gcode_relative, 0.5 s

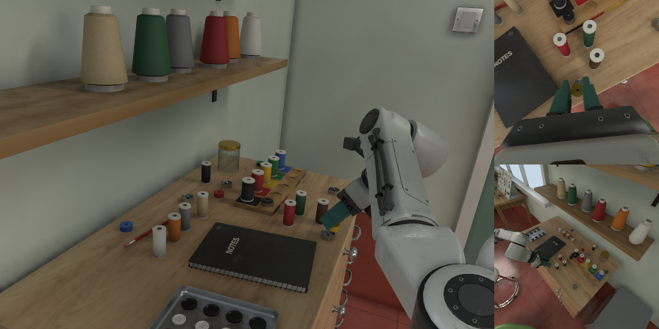R 579 -283 900, 30 -49 -82, -86 -52 0, 25. Base. Camera 975 344 1281, -29 -88 -36, -96 29 7

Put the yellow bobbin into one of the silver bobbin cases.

G91 G1 X-1.9 Y-0.6 Z-3.2 A0.0 B-0.3 C-0.2 S21.0
